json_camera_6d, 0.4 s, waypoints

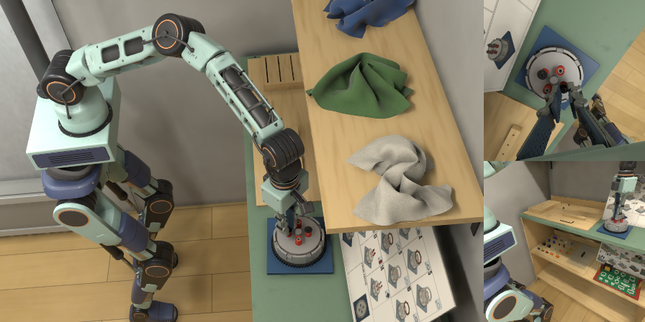R 108 152 1348, 10 63 77, -67 61 -41, 15. Base. Camera 2109, -9 -63 -77
{"arm": {"position": [0.108, 0.152, 1.348], "rotation": [0.732, 0.482, -0.481, -0.675, 0.612, -0.412], "gripper": 0.015}, "base": [0.000, 0.000, 0.000]}

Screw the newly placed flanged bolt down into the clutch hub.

{"arm": {"position": [0.108, 0.151, 1.347], "rotation": [0.911, 0.260, -0.321, -0.402, 0.735, -0.545], "gripper": 0.015}, "base": [0.000, 0.000, 0.000]}
